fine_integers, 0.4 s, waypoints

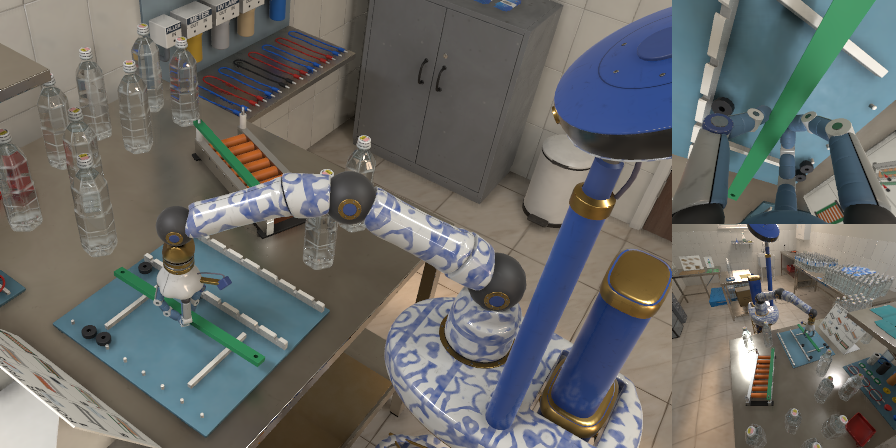R 584 328 70, 1 0 -100, 1 100 0, 15, tips 0 -24 146, 8 9 141, -6 9 141. Base. Camera -150 997 1200, 38 -65 -66, -82 -57 9
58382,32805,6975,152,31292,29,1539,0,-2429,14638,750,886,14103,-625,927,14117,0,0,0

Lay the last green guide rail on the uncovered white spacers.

55972,33785,18852,153,31364,106,0,0,181,13332,155,-731,13409,-42,-894,13325,-6,24,2
